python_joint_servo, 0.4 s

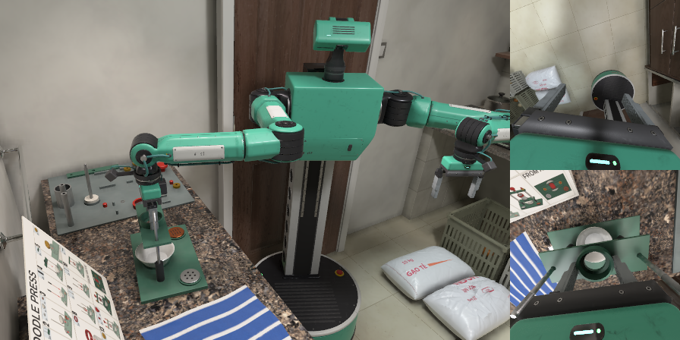R joints 96 -6 91 90 84 90 -12, 531 -596 167, 0 0 -100, -95 -30 0, 67. L joints 84 68 -72 126 96 -101 58, 448 317 188, 0 0 -100, 0 -100 0, 110. Torso joints 685. Base. Camera 1448 -392 814, -88 7 -47, 7 100 3
right.servo_j([1.676, -0.102, 1.585, 1.572, 1.474, 1.563, -0.203])
right.gripper.move(0.067)
left.servo_j([1.469, 1.192, -1.260, 2.203, 1.669, -1.767, 1.016])
left.gripper.move(0.110)
torso.move(0.685)
base.move(0.000, 0.000, 0.000)

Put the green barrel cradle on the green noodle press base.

right.servo_j([1.599, -0.101, 1.647, 1.580, 1.552, 1.492, -0.210])
right.gripper.move(0.057)
left.servo_j([1.469, 1.193, -1.260, 2.204, 1.669, -1.766, 1.015])
